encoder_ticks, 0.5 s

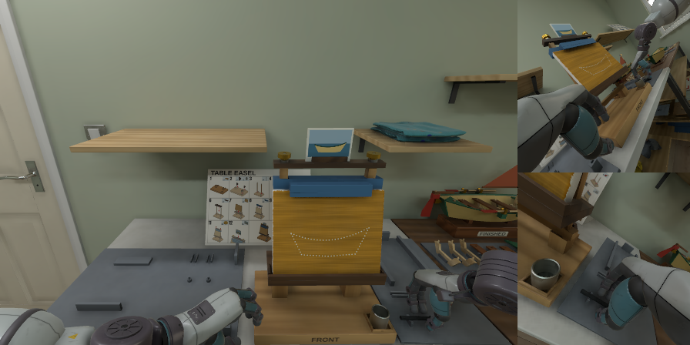R joints 108 78 -94 114 52 -51 53, 688 -422 839, -1 0 -100, 100 -3 -1, 26, tips 21 35 153, 34 81 154, 9 81 154. L joints 105 60 -100 133 0 -32 77, 613 34 892, 38 -37 -85, -60 60 -53, 38, tips 22 -29 154, 34 -87 155, 9 -87 155. Torso joints 397. Base. Head 0 20. Camera 242 0 1389, 94 0 -34, 0 -100 0
3277,2936,982,3349,2640,1471,2646,26,21,35,153,34,81,154,9,81,154,3239,2733,910,3563,2043,1689,2921,38,22,-29,154,34,-87,155,9,-87,155,397,0,0,2048,2048,2276

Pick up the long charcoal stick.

3262,2932,980,3343,2624,1483,2656,26,21,35,154,34,81,154,9,81,154,3239,2732,910,3563,2043,1689,2921,38,22,-29,154,34,-86,155,9,-88,155,397,0,0,2048,2047,2277
